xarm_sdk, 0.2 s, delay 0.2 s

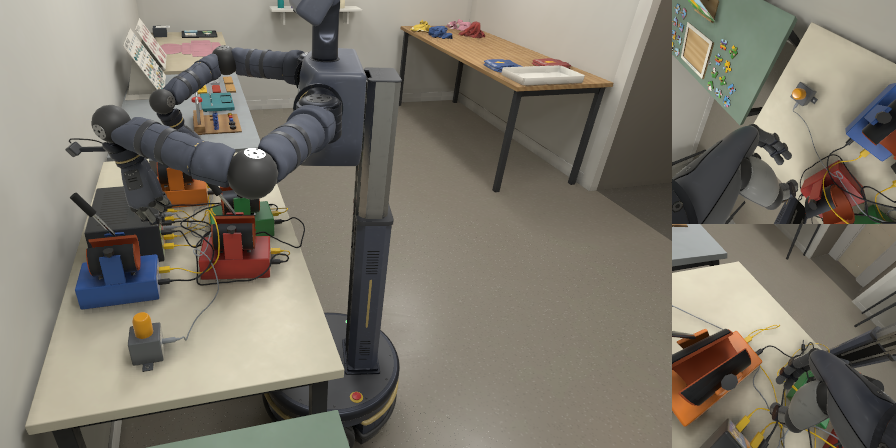R 496 -159 1011, 27 3 -96, -85 -46 -26, 26, tips 15 26 124, 24 67 125, 6 68 125, -10 40 66, -21 39 59. L 442 369 1133, -24 -63 -74, 14 -78 61, 29, tips 15 -25 124, 23 -68 126, 6 -69 125, -10 -40 66, -22 -39 59. Base. Camera 115 1392 1711, -7 -85 -52, -100 6 4
right.set_servo_cartesian([496.0, -159.2, 1011.3, -165.1, -5.6, -63.4])
right.set_gripper_position(233)
right.move_thumb(15.3, 26.1, 124.4)
right.move_index(23.7, 67.2, 125.5)
right.move_middle(6.4, 67.5, 125.1)
right.move_ring(-10.0, 40.3, 65.8)
right.move_little(-21.5, 39.4, 59.4)
left.set_servo_cartesian([441.9, 369.2, 1132.6, 140.5, 15.8, -2.8])
left.set_gripper_position(253)
left.move_thumb(14.6, -24.9, 124.3)
left.move_index(23.3, -68.4, 125.6)
left.move_middle(6.1, -68.6, 125.2)
left.move_ring(-9.8, -40.3, 65.8)
left.move_little(-21.6, -39.2, 59.2)
base.move(0.0, 0.0, 0.0)

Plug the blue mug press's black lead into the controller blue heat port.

right.set_servo_cartesian([495.7, -158.6, 1011.3, -165.1, -5.7, -63.4])
right.set_gripper_position(232)
right.move_thumb(15.2, 25.7, 124.4)
right.move_index(23.9, 67.6, 125.3)
right.move_middle(6.5, 67.5, 125.2)
right.move_ring(-10.0, 40.4, 66.0)
right.move_little(-21.1, 39.5, 59.3)
left.set_servo_cartesian([441.6, 370.3, 1132.5, 140.5, 15.8, -2.7])
left.set_gripper_position(257)
left.move_thumb(14.0, -24.3, 124.3)
left.move_index(23.3, -69.3, 125.6)
left.move_ring(-9.8, -40.4, 66.0)
left.move_little(-21.0, -39.0, 58.4)
base.move(0.0, 0.0, -9.5)
